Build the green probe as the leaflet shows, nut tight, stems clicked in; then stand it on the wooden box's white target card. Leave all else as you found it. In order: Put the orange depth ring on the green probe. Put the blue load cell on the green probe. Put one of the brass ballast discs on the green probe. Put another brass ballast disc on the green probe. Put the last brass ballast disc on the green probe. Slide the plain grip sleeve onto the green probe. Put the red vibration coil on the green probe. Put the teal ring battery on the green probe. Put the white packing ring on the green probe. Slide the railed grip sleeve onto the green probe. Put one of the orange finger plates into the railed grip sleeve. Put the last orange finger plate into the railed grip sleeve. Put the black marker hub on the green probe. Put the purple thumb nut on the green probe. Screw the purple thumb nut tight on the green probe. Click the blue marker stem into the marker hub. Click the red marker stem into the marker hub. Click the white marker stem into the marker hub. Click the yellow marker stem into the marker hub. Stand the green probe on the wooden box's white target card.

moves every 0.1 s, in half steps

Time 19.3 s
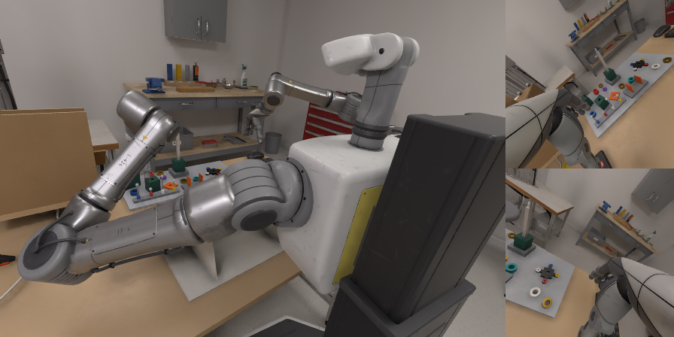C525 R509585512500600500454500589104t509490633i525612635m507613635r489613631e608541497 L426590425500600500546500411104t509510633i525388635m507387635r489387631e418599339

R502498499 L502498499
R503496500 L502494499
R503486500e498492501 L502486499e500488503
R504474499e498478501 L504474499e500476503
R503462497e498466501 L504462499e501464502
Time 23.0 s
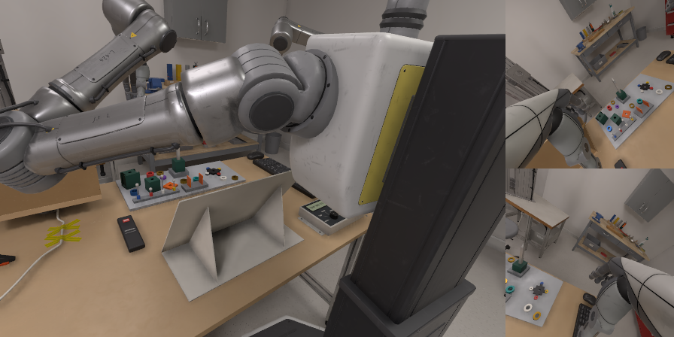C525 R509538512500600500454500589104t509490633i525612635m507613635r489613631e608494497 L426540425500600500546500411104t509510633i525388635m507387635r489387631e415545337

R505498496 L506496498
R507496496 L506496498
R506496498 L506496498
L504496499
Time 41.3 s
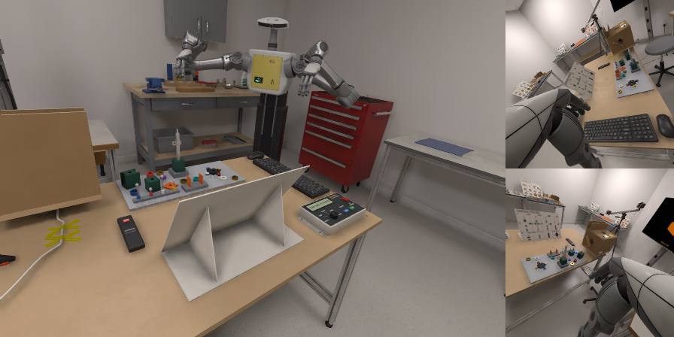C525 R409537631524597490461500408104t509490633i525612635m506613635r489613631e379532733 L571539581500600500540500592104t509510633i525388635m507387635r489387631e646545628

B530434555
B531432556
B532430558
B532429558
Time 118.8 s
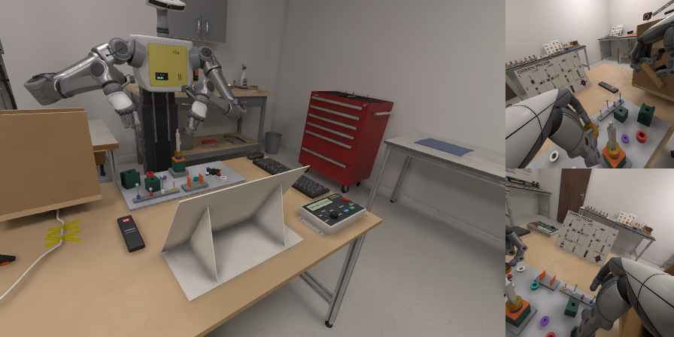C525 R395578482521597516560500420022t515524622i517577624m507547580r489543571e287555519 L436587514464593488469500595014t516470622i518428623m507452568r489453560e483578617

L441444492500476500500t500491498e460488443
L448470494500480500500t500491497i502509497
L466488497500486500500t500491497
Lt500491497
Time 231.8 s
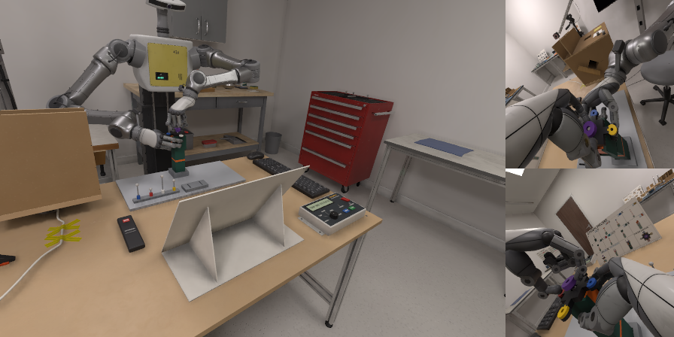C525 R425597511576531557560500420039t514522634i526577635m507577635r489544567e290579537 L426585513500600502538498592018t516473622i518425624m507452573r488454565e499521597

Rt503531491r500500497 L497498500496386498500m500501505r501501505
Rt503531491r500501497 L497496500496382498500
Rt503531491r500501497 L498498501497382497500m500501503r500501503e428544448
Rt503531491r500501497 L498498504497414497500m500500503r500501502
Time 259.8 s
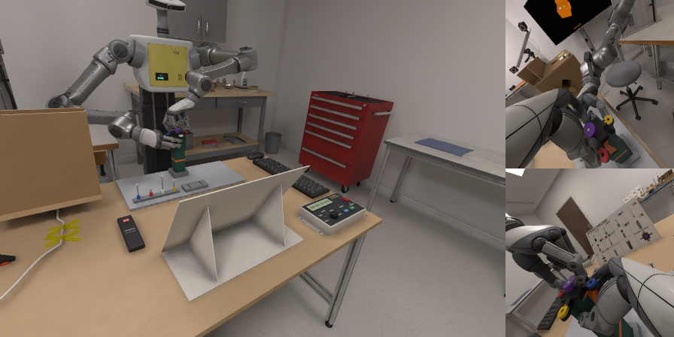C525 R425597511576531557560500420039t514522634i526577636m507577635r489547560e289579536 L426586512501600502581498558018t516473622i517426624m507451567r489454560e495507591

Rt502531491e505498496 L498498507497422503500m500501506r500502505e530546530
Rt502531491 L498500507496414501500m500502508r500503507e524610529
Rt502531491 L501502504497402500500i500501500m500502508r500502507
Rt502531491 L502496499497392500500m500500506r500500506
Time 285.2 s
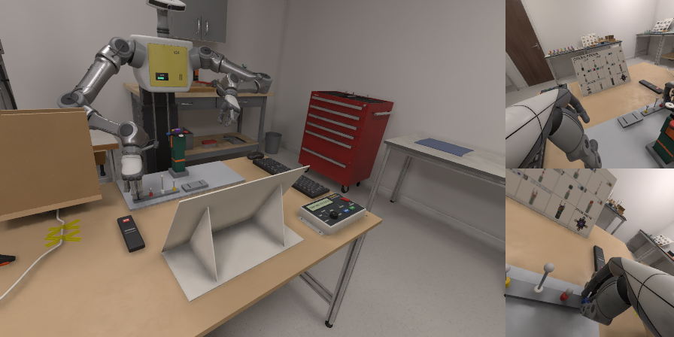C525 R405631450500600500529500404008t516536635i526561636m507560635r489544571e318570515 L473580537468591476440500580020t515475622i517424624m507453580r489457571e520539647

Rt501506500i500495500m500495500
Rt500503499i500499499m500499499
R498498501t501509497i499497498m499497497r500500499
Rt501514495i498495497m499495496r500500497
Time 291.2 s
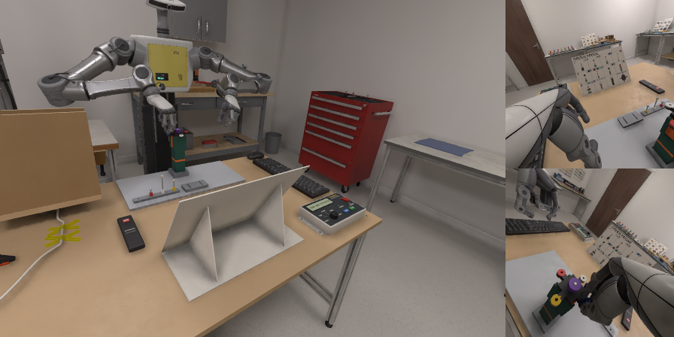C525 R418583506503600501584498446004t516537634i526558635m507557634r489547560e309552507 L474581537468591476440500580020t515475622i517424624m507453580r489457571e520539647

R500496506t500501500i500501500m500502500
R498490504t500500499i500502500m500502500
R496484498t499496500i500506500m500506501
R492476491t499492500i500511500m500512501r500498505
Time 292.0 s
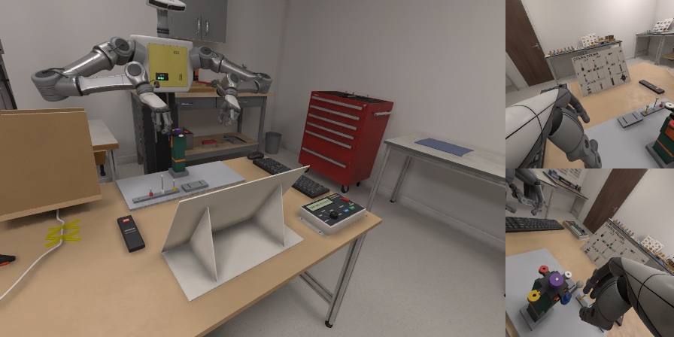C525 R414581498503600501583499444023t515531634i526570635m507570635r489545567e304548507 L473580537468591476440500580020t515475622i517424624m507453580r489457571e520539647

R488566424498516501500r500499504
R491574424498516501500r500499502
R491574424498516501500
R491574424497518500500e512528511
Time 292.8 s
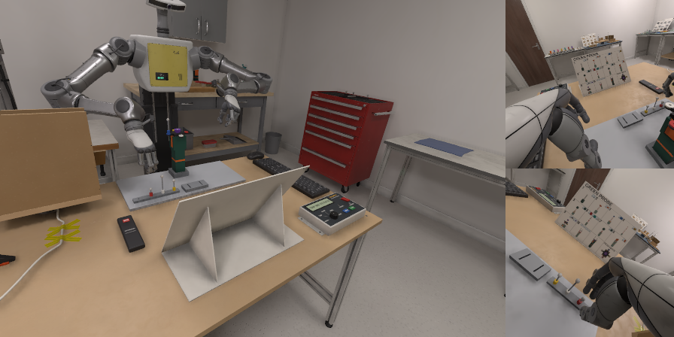C525 R410612464500600501567501426021t516532634i526570635m507569636r489543571e308559511 L473580537468592476440500580020t515475622i517424624m507453580r489457571e520539647

R495564431497516500500
R493554445496512501500
R496536464496508501500
R497516484 L500498503
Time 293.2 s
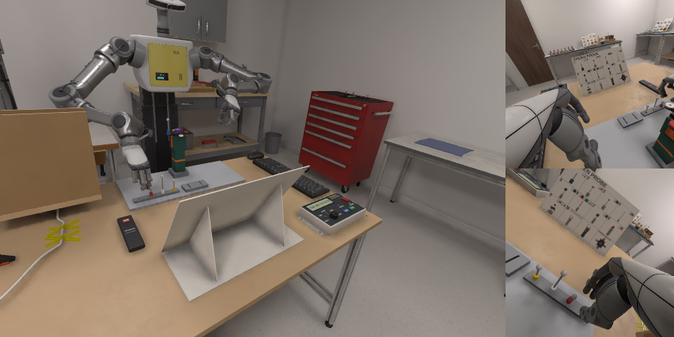C525 R409622454499600501561501421021t516532634i526570635m507569636r489543571e313563512 L473580537468592476440500580020t515475622i517424624m507453580r489457571e520539647

R500502497499502498500
hold
hold
R509508511
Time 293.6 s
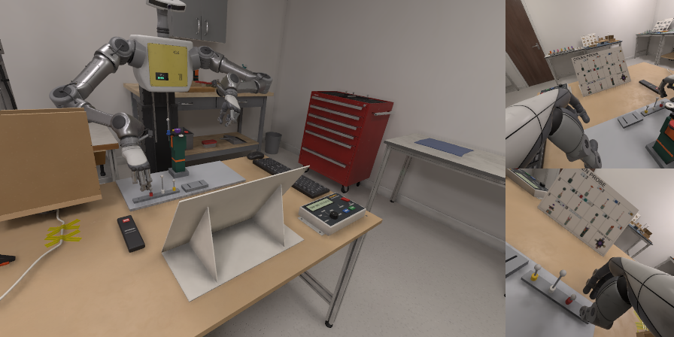C525 R409622453500600500560500420021t516532634i526570635m507569636r489543571e314564512 L473580537468591476440500580020t515475622i517424624m507453580r489457571e520539647

R520520517
R524528522
R521528519
R512526514
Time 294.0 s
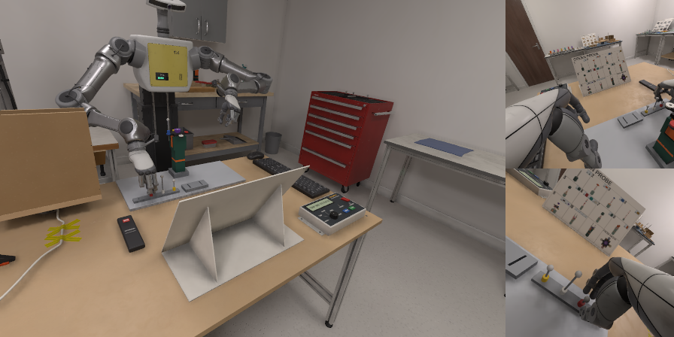C525 R414628457500600500560500420021t516532634i526570635m507569636r489543571e317567514 L474581537468591476440500580020t515475622i517424624m507453580r489457571e520539647

R505524506
R501514504
hold
hold
hold
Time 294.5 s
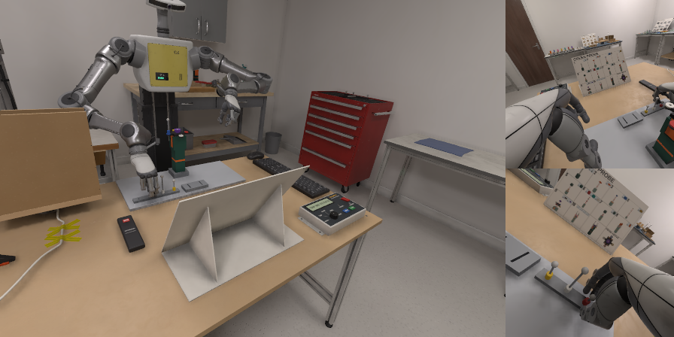C525 R414631457500600500560500420021t516532634i526570635m507569636r489543571e319569515 L473580537468591476440500580020t515475622i517424624m507453580r489457571e520539647

Rt500502501i500498501m500496500
Rt500503501i500497501m500494500
Rt501504500i500495500
Rt501506500i500493500m500494500
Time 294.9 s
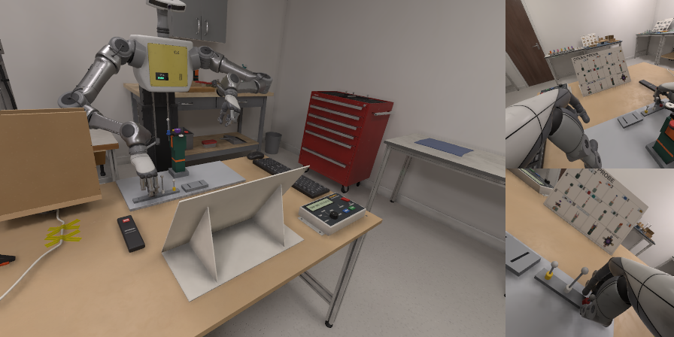C525 R414631457500600500560500420013t516535634i526566636m507563636r489543571e319569515 L474581537468591476440500580020t515475622i517424624m507453580r489457571e520539647

Rt501505500i500494500m500494500
Rt501504500i500494500m500494500
Rt500500499i500493499m500499499
Rt500502499i500498499m500497498
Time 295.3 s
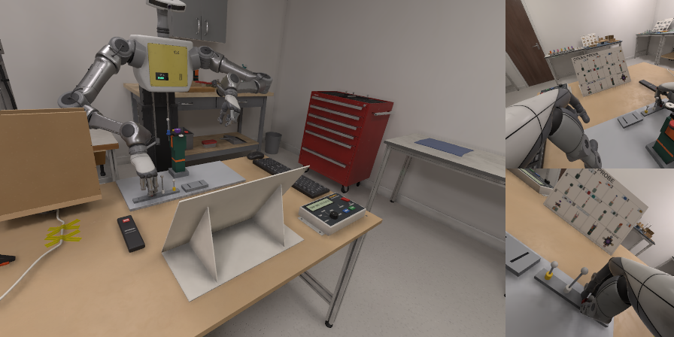C525 R414631457500600500560500420006t516537634i526558636m507560636r489543571e319569515 L474580537468591476440500580020t515475622i517424624m507453580r489457571e520539647

Rt501509498i499498499m500495498r500500499
Rt501513497i499498499m500494498r500500497
R498492501t501512497i499496499
R500482500t501510497i499495498m499493497r500500497
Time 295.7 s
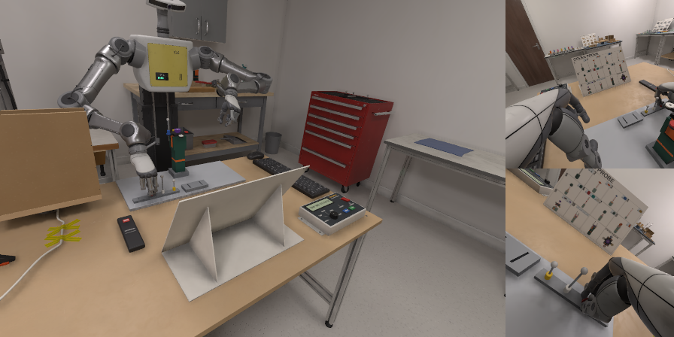C525 R414630457500600500560500420004t517540634i526559636m507560636r489543569e318569515 L473581537468591476440500580020t515475622i517424624m507453580r489457571e520539647

R501468502t501510497r500500497
R500454503t501510497r500500497e496478485
R500434506e492468481
R501412510t501511497r500501497e491460476
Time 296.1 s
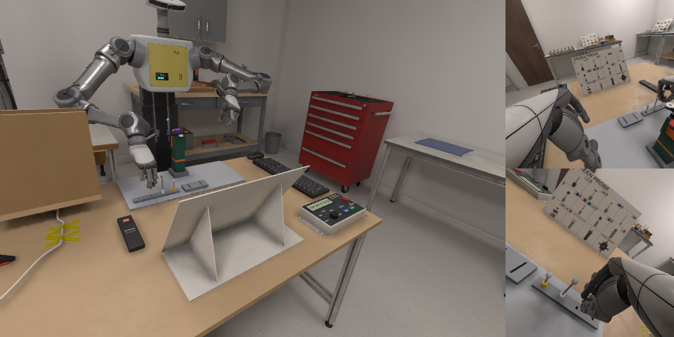C525 R414620457500600500560500420003t517540634i526558635m506559636r489543565e317565513 L474580537468591476440500580020t515475622i517424624m507453580r489457571e520539647

R503396513t501511497e491454474
R503388513500498500500t501512496i499495498m500493496r500501497
R503386513t501513495m500492496r500501497
R504386515501498502500t501514495i498494498
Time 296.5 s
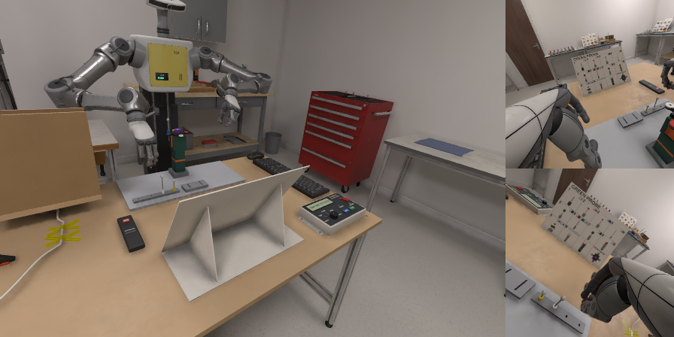C525 R415598460501600499561499421003t517540634i526558635m507559636r489545561e314556508 L474580537468591476440500580020t515475622i517424624m507453580r489457571e520539647

R504386517501498502500t501514495r500501499
R505386519501496502500t501513496r500501499
R509392532500494500500t501513496
R515402552500492500500t501513496e512452480
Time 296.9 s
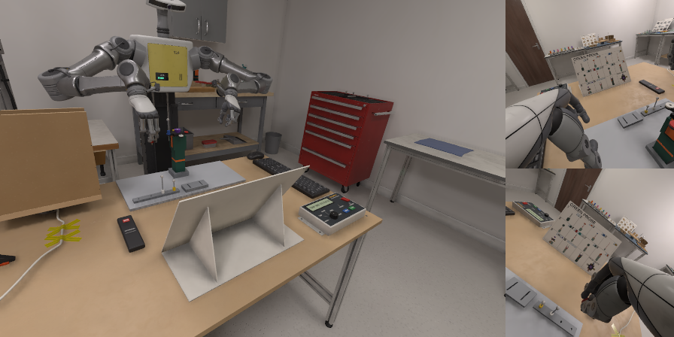C525 R416576465501600499563499423003t517540634i525559635m507559636r489546560e314546504 L474581537468591476440500580020t515475622i517424624m507453580r489457571e520539647

R523424574501488502500t501514496e518466485
R529452591501484502500t500514496e524486491
R532476604501484502500t500514495e527504495
R534490609501482502500t500513495
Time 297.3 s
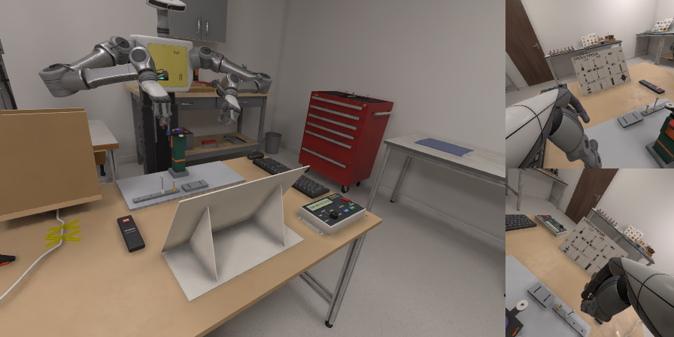C525 R422567483500600499571499429003t517540634i525559635m507559636r489546560e317542502 L474581537468591476440500580020t515475622i517424624m507453580r489457571e520539647

R534496609503482500500t500513495m499491495
R534498609503482500500t500513495
R534502609500482500500t500513496
R533506608500482500500t500513496m500492496
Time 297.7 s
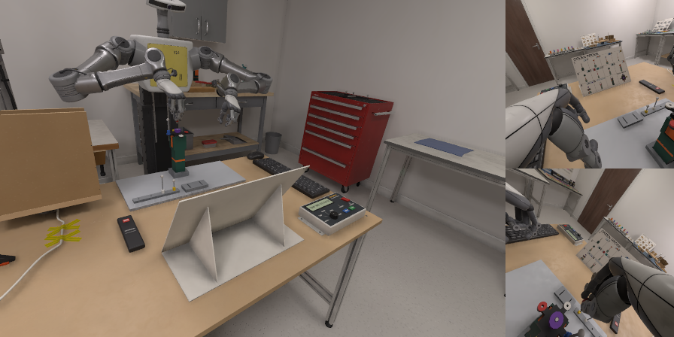C525 R429568505500600499579499439002t517540634i525559635m506559636r489546560e325546502 L474580537468591476440500580020t515475622i517424624m507453580r489457571e520539647

R529520596503484500500t500513495
R522542576503488500500t500513495
R514554548501492502500t500513495
R506550526500496500500t499511497i499495498m499493497
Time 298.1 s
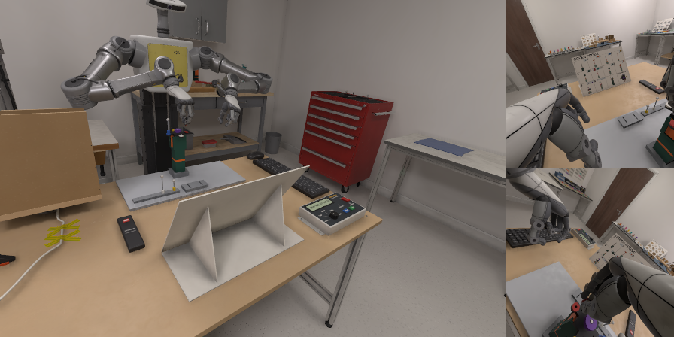C525 R434576519500600499584500445003t517540634i525559635m507559636r489546560e332553504 L474581537468591476440500580020t515475622i517424624m507453580r489457571e520539647

R501534510t499509497i500496498m500494497
R498516504t499509497m500494497
Rt499509497
Rt499510497i499497499
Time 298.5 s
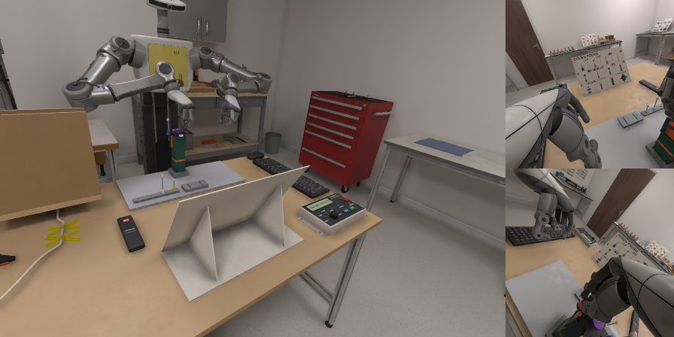C525 R434579519500600499584500445003t517540634i526558635m507559636r489546560e332556506 L474580537468591476440500580020t515475622i517424624m507453580r489457571e520539647

Rt499510497
Rt499510497
R499500498498500501500t499509497
R499504498t499509497
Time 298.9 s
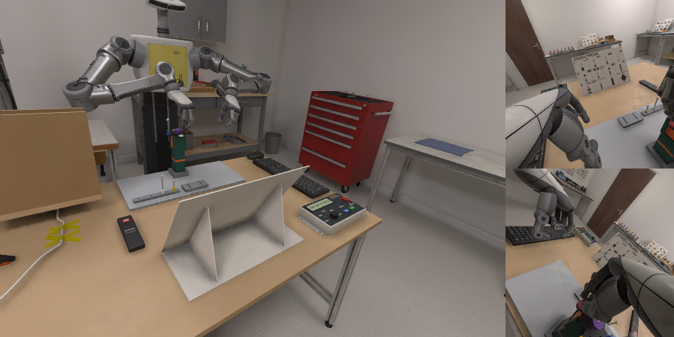C525 R434580519500600499584500445003t517540634i526559635m507559636r489546560e332556506 L474581537468591476440500580020t515475622i517424624m507453580r489457571e520539647

R497506500497500500500t499509497
R498506501t499509497
R498506501t499509497
R498504501t499509497
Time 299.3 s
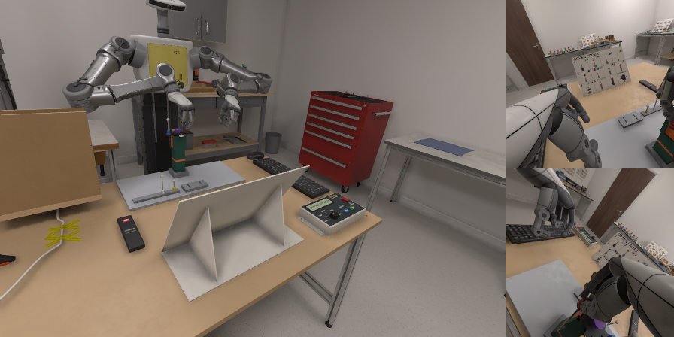C525 R434581519500600498584499445003t517540634i526559635m507559636r489546560e332557506 L474580537468591476440500580020t515475622i517424624m507453580r489457571e520539647

R498502501t499509497
Rt499509497
Rt499509497
Rt499509497
R498500501t499514496i498494498m499491496
R498504501t499515495m499491495
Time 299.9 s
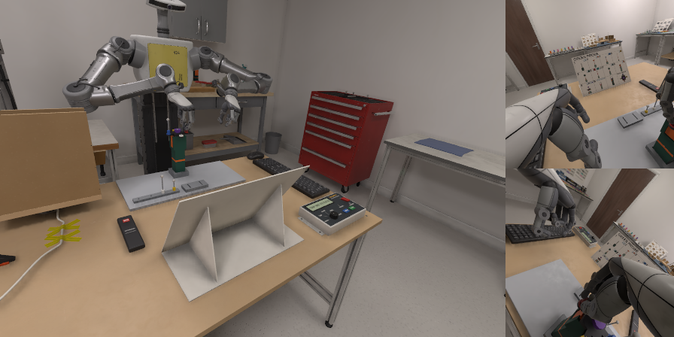C525 R434582519500600498584499445003t517540634i526559635m507559636r489546560e332557506 L474581537468591476440500580020t515475622i517424624m507453580r489457571e520539647

R497508503498500501500t499515495
R497510503t499515495m499490495
R498510501498500504500t499514495i499493498
R497514500t499517494i498492497
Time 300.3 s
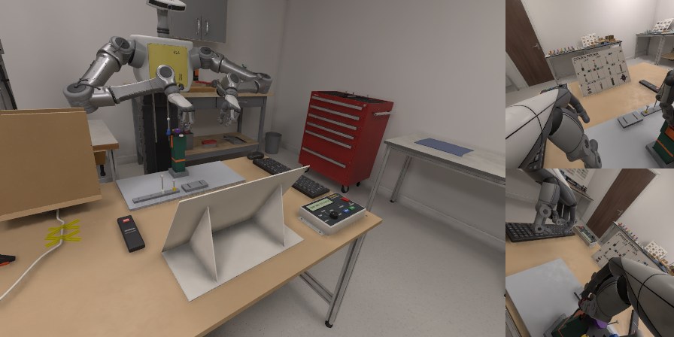C525 R434583519499600497584499445002t517541634i526559635m506559635r489546560e332558506 L474580537468591476440500580020t515475622i517424624m507453580r489457571e520539647

R497516500t500519493i498491497m500489495
R497518500t500521492i498491496m500488494
R497518500t500521492
Rt500520492e497500500
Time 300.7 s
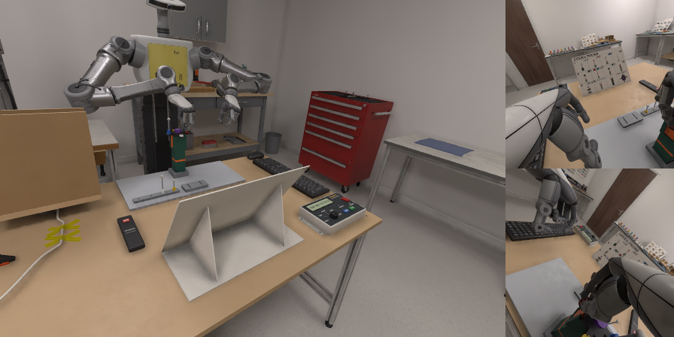C525 R434583519499600497584499445001t517541634i526558635m506558635r489546560e332558507 L474580537468591476440500580020t515475622i517424624m507453580r489457571e520539647

Rt500520492
Rt502521492i497490496m499489495
Rt502521492
R494510500t501511496i498495498m500495497
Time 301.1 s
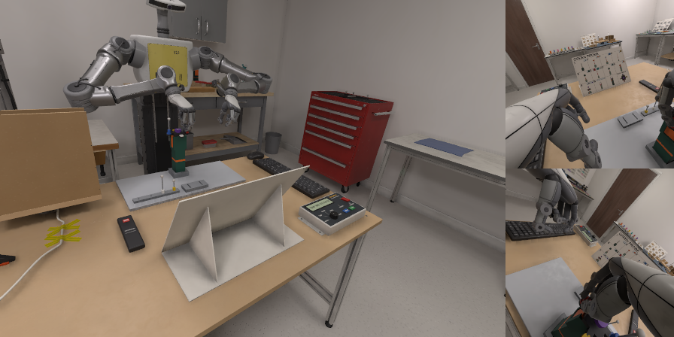C525 R434584519498600497584499445000t517542633i526558635m506557635r489546560e332557506 L474580537468591476440500580020t515475622i517424624m507453580r489457571e520539647

R494502500t500499500i501500500m501501500
R496498498i500501500
R497496500t500499500m500501500
R498494501t500499500i499501500m500501500
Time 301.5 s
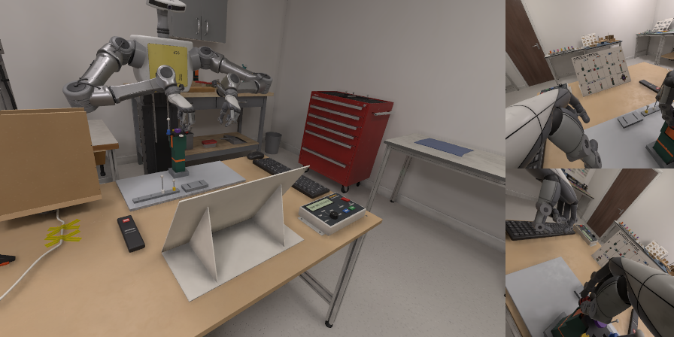C525 R434583519498600497584500445003t517540634i527560635m506559635r489546560e332557506 L474581537468591476440500580020t515475622i517424624m507453580r489457571e520539647

R498492501t500499500m500502500
R498484501t499495500i500505500m500506500r500500501
R498472501t499492500i500510499m501512500r500498505
R497460500i499509500r500499506
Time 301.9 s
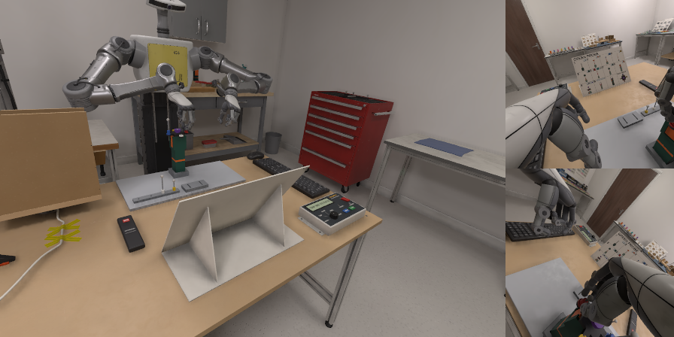C525 R433580519498600497584500445014t516535634i527565635m506566635r489546562e333555505 L474580537468591476440500580020t515475622i517424624m507453580r489457571e520539647

R496448498t499496500i499505500m500505500r500499506
R494440492t500499500m500499500r500499506
R493438488i500499500m500498500r500499505
R489448465
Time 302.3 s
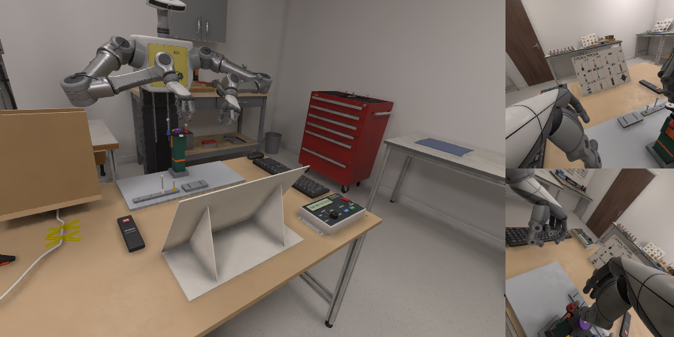C525 R433569517498600497584500445022t515531634i526570635m507570635r489544570e334549502 L474580537468591476440500580020t515475622i517424624m507453580r489457571e520539647

R481468430
R476486403502500499500
R472496393
R473508390502500499500
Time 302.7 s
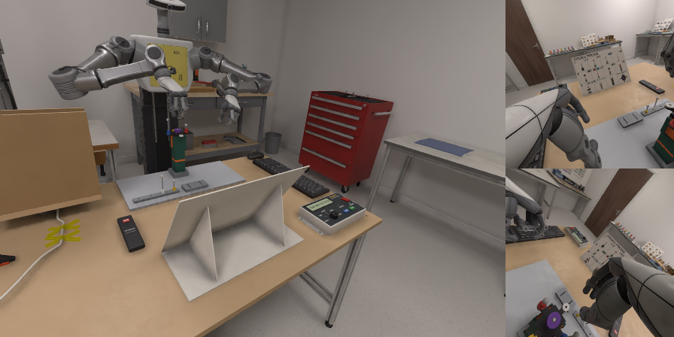C525 R429565499498600498584501445022t515531634i526569635m507569635r489544571e325543501 L474580537468591476440500580020t515475622i517424624m507453580r489457571e520539647

R474522394
R475538398500500497500
R477552404500500497500
R479568413
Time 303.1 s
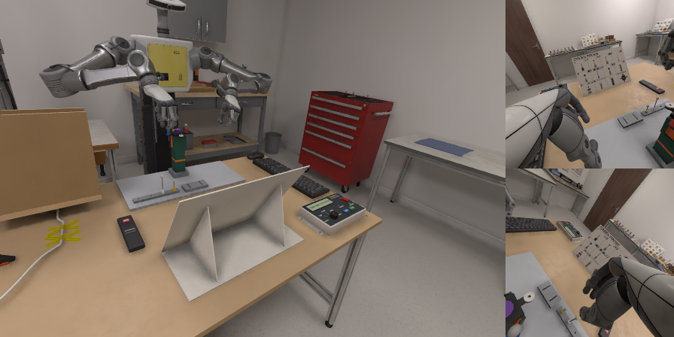C525 R424572478499600500584501446022t515531634i526569635m507569635r489544571e317543502 L474580537468591476440500580020t515475622i517424624m507453580r489457571e520539647

R483578423e491522511
R483586436500500497500
R486594449
R490600464
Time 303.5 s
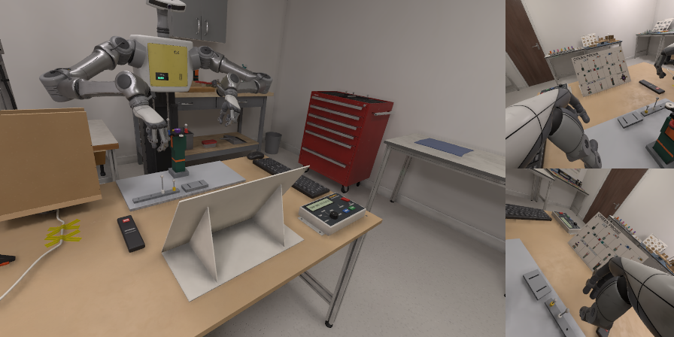C525 R421589464500600501584501446022t515531634i526569635m507569635r489544571e315548504 L473580537468591476440500580020t515475622i517424624m507453580r489457571e520539647

R494604477
R497606487
R499604493
R499596496
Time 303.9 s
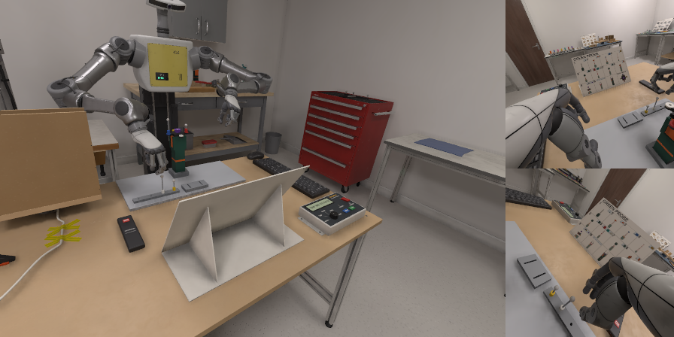C525 R420610459500600501584501446022t515531634i526569635m507569635r489544571e317557508 L473580537468591476440500580020t515475622i517424624m507453580r489457571e520539647

R499580498
R498552501
R500524503
R500506503
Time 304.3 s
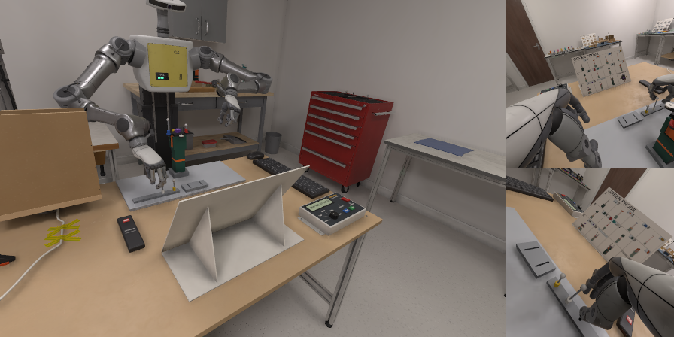C525 R419622458500600501584500446022t515531634i526569635m507569635r489544571e319563511 L474581537468591476440500580020t515475622i517424624m507453580r489457571e520539647

hold
hold
hold
R506508513
R512520524
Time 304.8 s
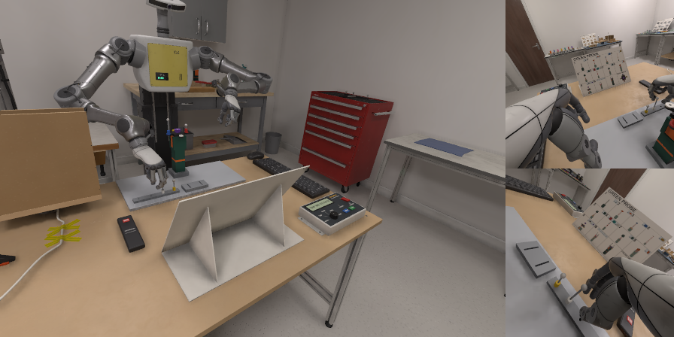C525 R420623459500600500584500446022t515531634i526569635m507569635r489544571e319564511 L474580537468591476440500580020t515475622i517424624m507453580r489457571e520539647

R516528528
R515526524
R510526518
R503524510
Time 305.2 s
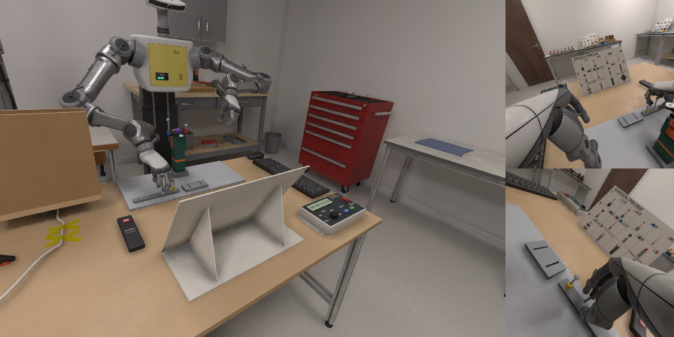C525 R423629464500600500584500446022t515531634i526569635m507569635r489544571e322568514 L474581537468591476440500580020t515475622i517424624m507453580r489457571e520539647

R500516503
hold
R500498503
hold
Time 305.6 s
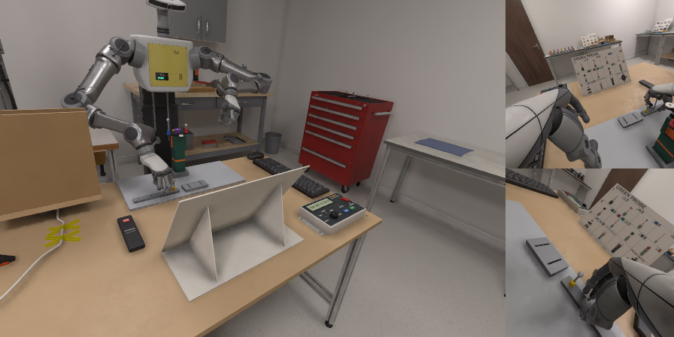C525 R423631464500600500584500446022t515531634i526569635m507569635r489544571e322569515 L474580537468591476440500580020t515475622i517424624m507453580r489457571e520539647

Rm500499500
Rt500503500i500496500m500496500
Rm500496500
Rt500503500i500496500m500496500
